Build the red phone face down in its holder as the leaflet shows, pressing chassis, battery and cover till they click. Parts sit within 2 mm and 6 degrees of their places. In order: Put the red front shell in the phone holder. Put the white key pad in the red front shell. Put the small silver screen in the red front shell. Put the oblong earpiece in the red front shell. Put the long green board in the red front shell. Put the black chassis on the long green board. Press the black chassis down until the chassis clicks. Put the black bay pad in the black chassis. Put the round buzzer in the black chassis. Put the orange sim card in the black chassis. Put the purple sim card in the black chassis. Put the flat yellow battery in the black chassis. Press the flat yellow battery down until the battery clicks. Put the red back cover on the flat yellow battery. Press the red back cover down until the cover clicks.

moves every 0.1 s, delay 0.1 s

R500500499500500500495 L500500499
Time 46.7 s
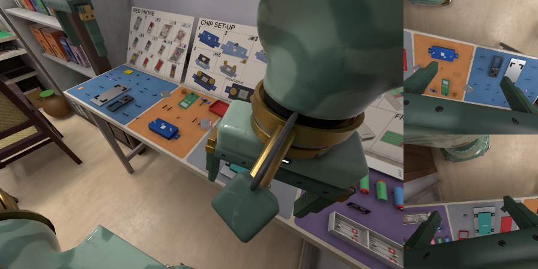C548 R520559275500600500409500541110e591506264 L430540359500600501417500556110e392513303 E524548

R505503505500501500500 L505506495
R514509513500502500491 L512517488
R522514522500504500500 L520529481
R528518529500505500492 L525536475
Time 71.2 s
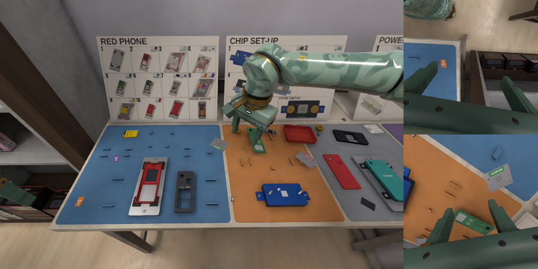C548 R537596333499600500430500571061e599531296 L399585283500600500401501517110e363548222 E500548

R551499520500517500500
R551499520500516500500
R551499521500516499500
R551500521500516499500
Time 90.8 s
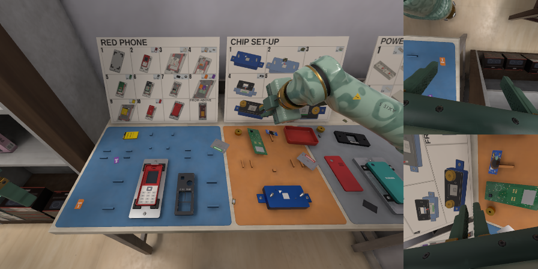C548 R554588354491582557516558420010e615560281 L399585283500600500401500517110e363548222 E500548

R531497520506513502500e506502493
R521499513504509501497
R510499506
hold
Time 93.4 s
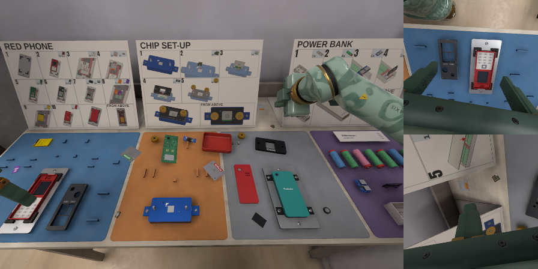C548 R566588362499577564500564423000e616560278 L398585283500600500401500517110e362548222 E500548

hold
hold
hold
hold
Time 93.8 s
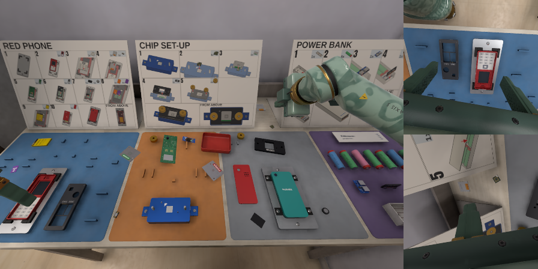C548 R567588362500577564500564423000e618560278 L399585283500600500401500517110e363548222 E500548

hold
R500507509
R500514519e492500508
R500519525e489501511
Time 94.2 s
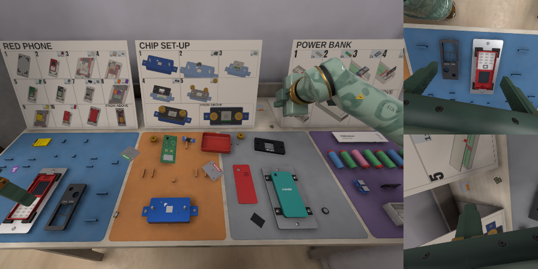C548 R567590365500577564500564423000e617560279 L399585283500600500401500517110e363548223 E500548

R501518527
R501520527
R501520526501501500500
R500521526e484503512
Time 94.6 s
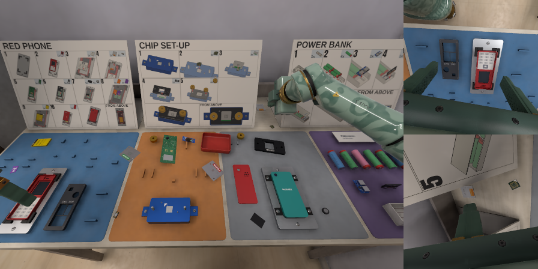C548 R567598376500577564500564423000e612562283 L399585283500600500401500517110e363548222 E500548

R500520527e483500513
R501518527
R501518524
R501514517
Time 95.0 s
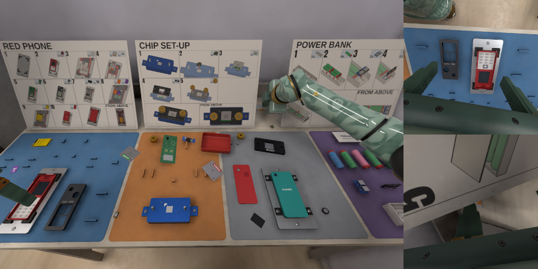C548 R567607387500577564500564423000e604564289 L399585283500600500401500517110e363548222 E500548

R500510510
R500508506
R500507503
R500504501
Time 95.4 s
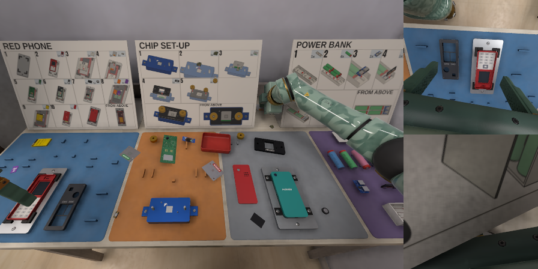C548 R567611392500577564500564423000e599566291 L399585283500600500401500517110e363548222 E500548

R500501500
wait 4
R501499500
hold
hold
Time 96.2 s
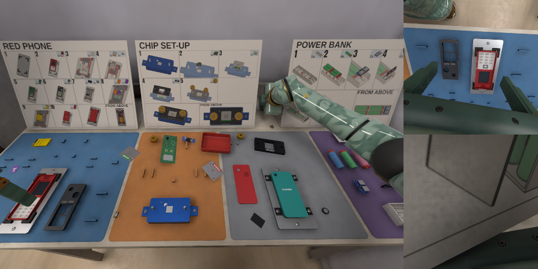C548 R567612392500577564500564423000e598567291 L399585283500600500401500517110e363548222 E500548

hold
R500500499
R500501499
R500502500
R500502500
R500502499
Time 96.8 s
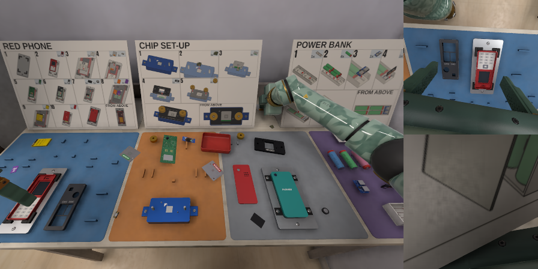C548 R567613392500577564500564423000e598567291 L399585283500600500401500517110e363548222 E500548

R500503499
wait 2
R500502499
R500502498
R500502497
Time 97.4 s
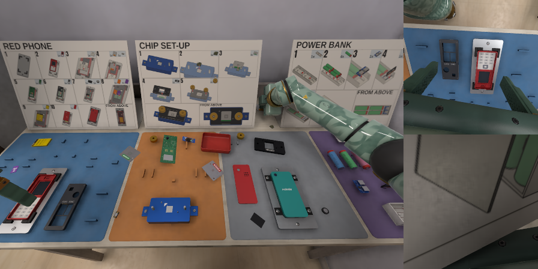C548 R567613392500576565500565424000e598567291 L399586283500600500401500517110e363548222 E500548

R500502496
R500502496
R500502495
R501502495
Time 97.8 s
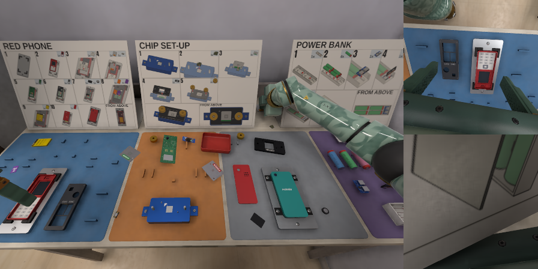C548 R567613391500576565500565424000e599567291 L399586283500600500401500517110e363548222 E500548

R501502494
R500503494
R500503494
R500503494
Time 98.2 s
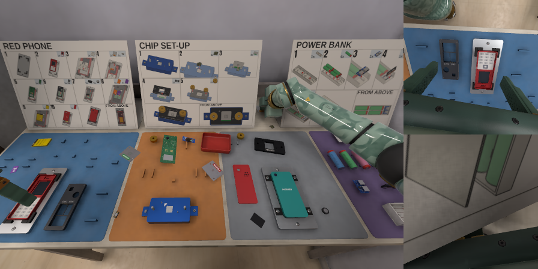C548 R567613389500576565500565424000e601568289 L399585283500600500401500517110e363548222 E500548

R500503494
R500503494
R500502494
R501503494
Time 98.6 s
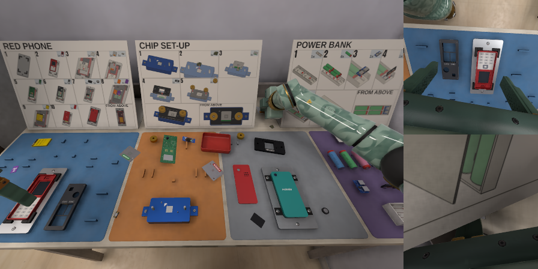C548 R567613387500576565500565424000e602568288 L399586283500600500401500517110e363548222 E500548

R500503494
R500502494
R501502494
hold
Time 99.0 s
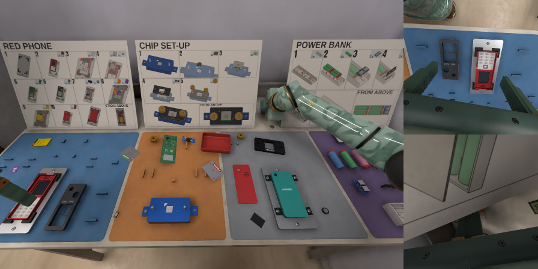C548 R567613385500576565500565424000e604568287 L399586283500600500401500517110e363548222 E500548

R500502497
hold
R500502499
R500502499
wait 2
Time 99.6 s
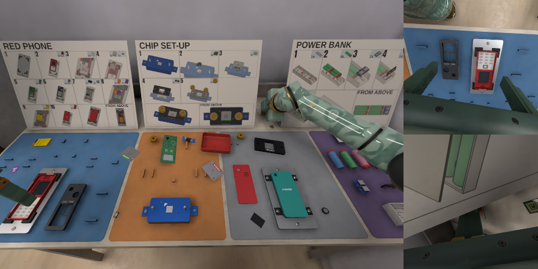C548 R567613384500576565500565424000e605568287 L399585283500600500401500517110e363548222 E500548

hold
R500502497
R499502496
R499503495
R499503494
R499502493
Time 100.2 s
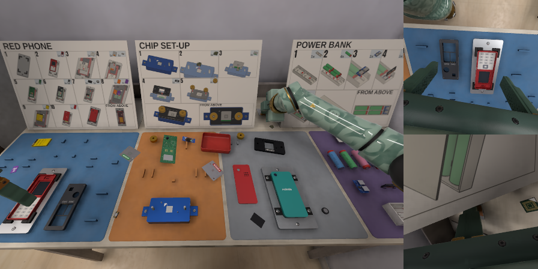C548 R567613383500576565500565424000e605568286 L399585283500600500401500517110e363548222 E500548

R498503492
R498502492
R498502493
R498502493
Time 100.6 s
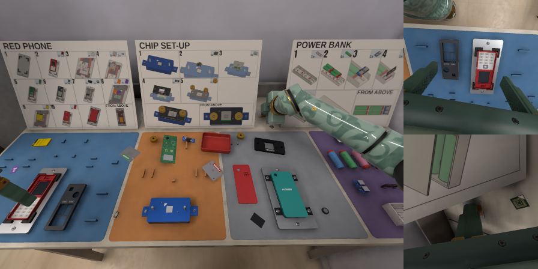C548 R567613380500576565500565424000e607568285 L399586283500600500401500517110e363548222 E500548

R498503492
R500500501500500500505
hold
hold
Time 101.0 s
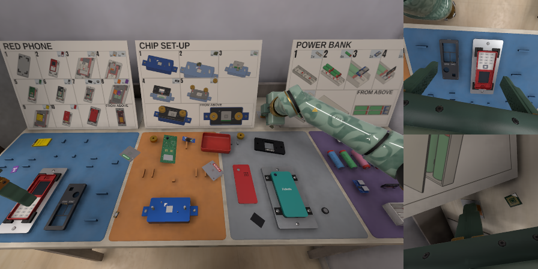C548 R566613379500576565500565424000e607568284 L399585283500600500401500517110e363548223 E500548

hold
hold
R500496499
R500492498500500500508
R500490497498500500500
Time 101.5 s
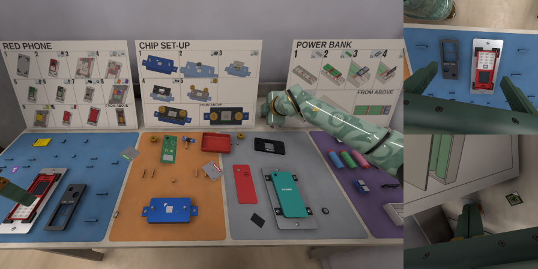C548 R566612379500576565500565424001e607568284 L399585283500600500401500517110e363548222 E500548

R500491494495500500519
R499495493490499500500
R499498492486499501520
R499500490483499501500
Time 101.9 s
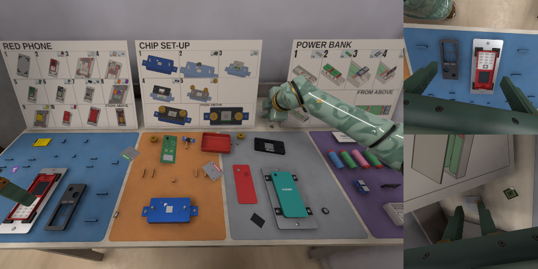C548 R566609377500582557500557418040e608565286 L399585283500600500401500517110e363548222 E500548

R499499489482499500520
R498498489482499500500
R499499489482499501521
R499499488482499501500
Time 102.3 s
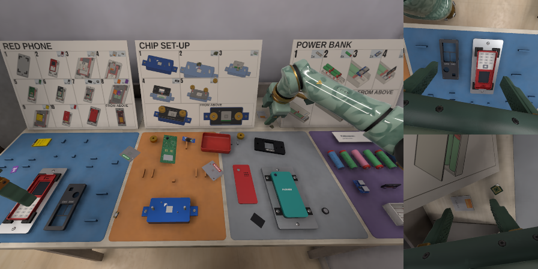C548 R566609372499594534501534406080e603559291 L399585283500600500401500517110e363548222 E500548

R499498489482499501516
R499497490483499500500
R498498491485500500506
R499498493489500500500
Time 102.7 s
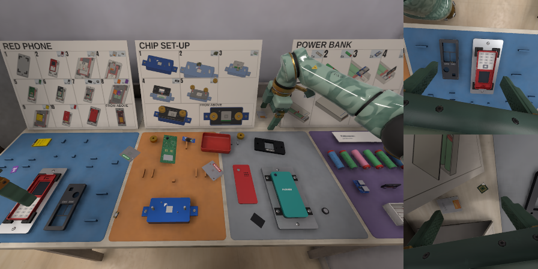C548 R565608368498600509502509400108e597554296 L399585283500600500401500517110e363548222 E500548

R500498495494500500500
R500498497497500500500
hold
hold
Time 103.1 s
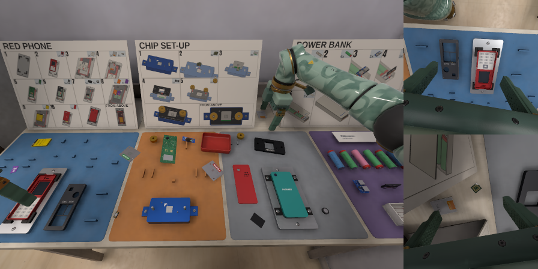C548 R565608366497600500501500400108e592551299 L399585283500600500401500517110e363548222 E500548

hold
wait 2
R500501500
hold
hold
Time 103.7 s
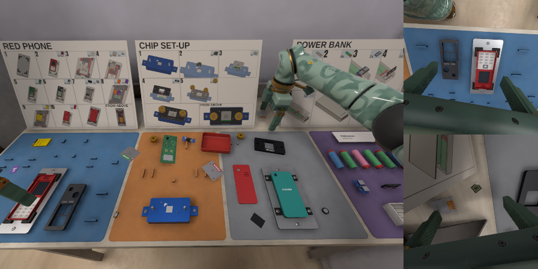C548 R565608366498600500501500400108e592551299 L399585283500600500401500517110e363548222 E500548

hold
R500503509
R501507517500501500500
R500509518
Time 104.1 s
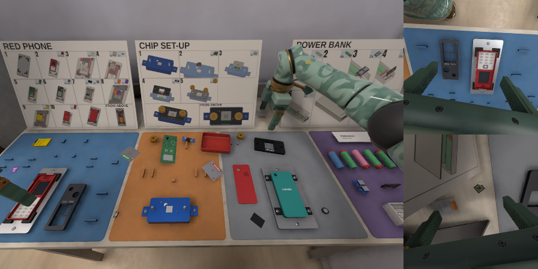C548 R565609369497600500501500400108e590551300 L399585283500600500401500517110e363548223 E500548

R500509513
R500508507
R500507502
R501506501
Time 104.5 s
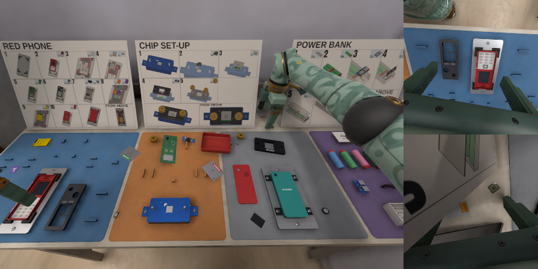C548 R565613373498600500501500400108e580551303 L399585283500600500401500517110e363548222 E500548

R501505500
hold
hold
hold
R500500500500501500497
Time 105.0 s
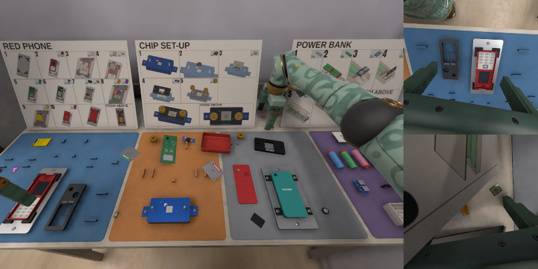C548 R566614374498600500501500400108e579552303 L399585283500600500401500517110e363548222 E500548

hold
R500500500500500500497
hold
R500500499500500500497
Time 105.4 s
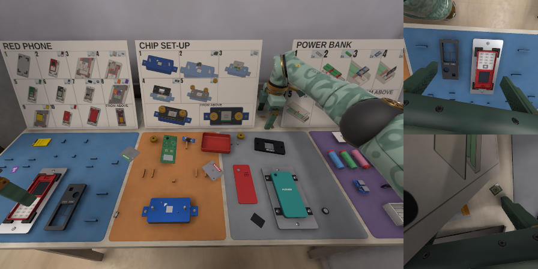C548 R566614374498600500500500400102e579552303 L399585283500600500401500517110e363548222 E500548

hold
R500500499500500501497
hold
R500500500500500500500
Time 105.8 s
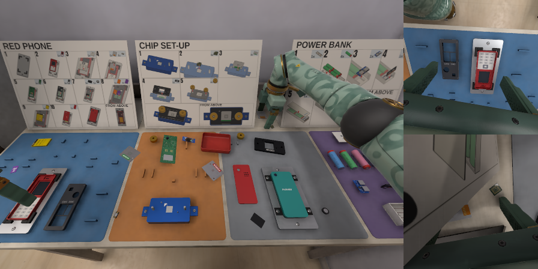C548 R566614374497600500500500400096e580552303 L399585283500600500401500517110e363548222 E500548

hold
hold
hold
R500500499500500500497
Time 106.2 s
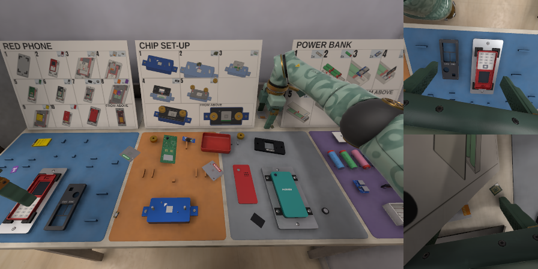C548 R566614374498600500500500400096e579552303 L399585283500600500401500517110e363548222 E500548

hold
R500500500500500500497
R500500500
R500500500500500500497
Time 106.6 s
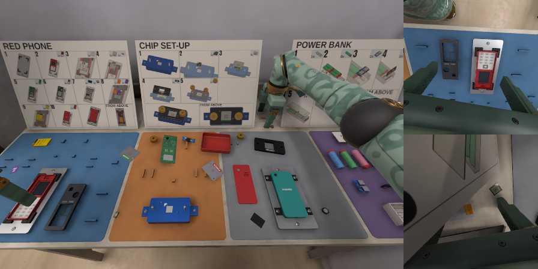C548 R566614374498600500500500400090e579552303 L399585283500600500401500517110e363548222 E500548

hold
R500500499500500500497
hold
hold
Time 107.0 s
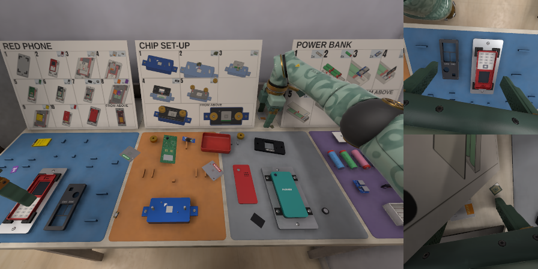C548 R566614374498600500500500400083e579552303 L399585283500600500401500517110e363548222 E500548

hold
R500500500500500500497
hold
R500500500500500500497
hold
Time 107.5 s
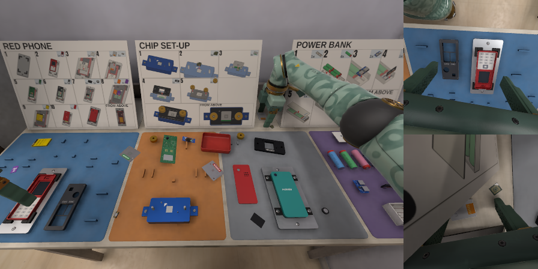C548 R566614374498600500500500400080e579552303 L399585283500600500401500517110e363548222 E500548

hold
R500500500500500500497
hold
R500500499500500500497
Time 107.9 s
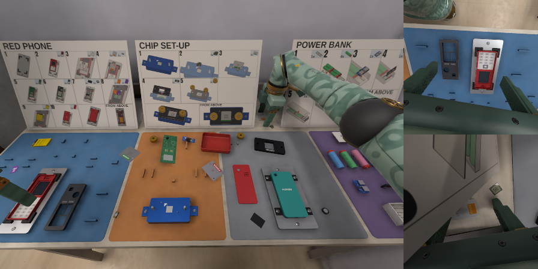C548 R565614374498600500500500400074e579552303 L399585283500600500401500517110e363548222 E500548

hold
hold
R500500500500500501497
hold
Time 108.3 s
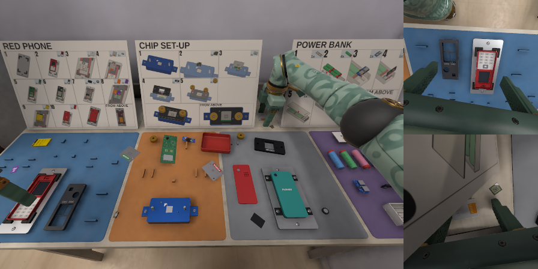C548 R565614374498600500500500400071e579552303 L399585283500600500401500517110e363548222 E500548

R501500500500500500497
hold
hold
hold
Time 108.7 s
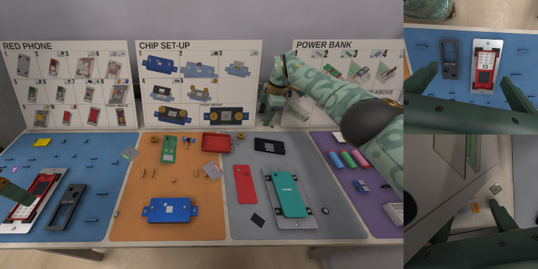C548 R566614374497600500500500400064e579552303 L399586283500600500401500517110e363548222 E500548

R500500499500500500497
hold
R500500499500500500497
hold
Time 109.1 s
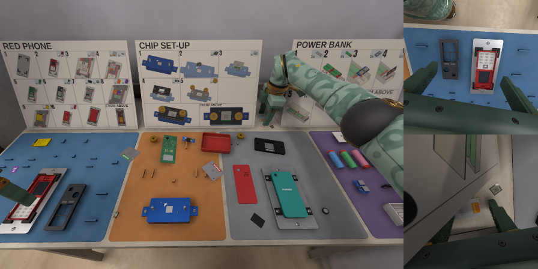C548 R565614374498600500500500400058e580552302 L399585283500600500401500517110e363548222 E500548

R500500500500500500497
hold
R500500500500500500497
hold
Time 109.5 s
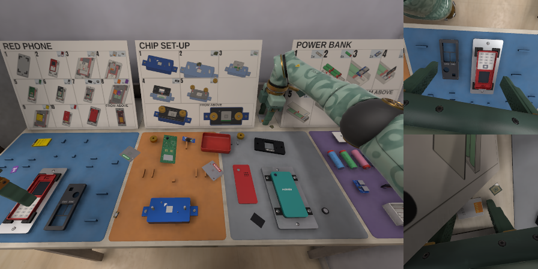C548 R566614374498600500500500400052e579552303 L399585283500600500401500517110e363548222 E500548

hold
hold
R500500500500500500491
hold
hold
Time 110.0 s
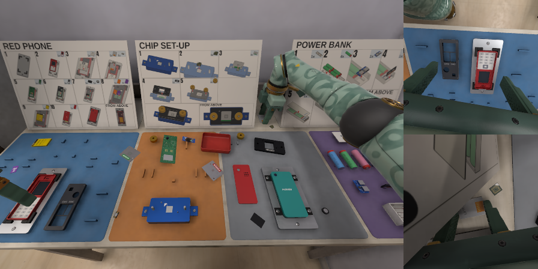C548 R566614374498600500500500400045e579552303 L399585283500600500401500517110e363548222 E500548

hold
R500500499500500500497
hold
R500495497
R501486493
R502481485
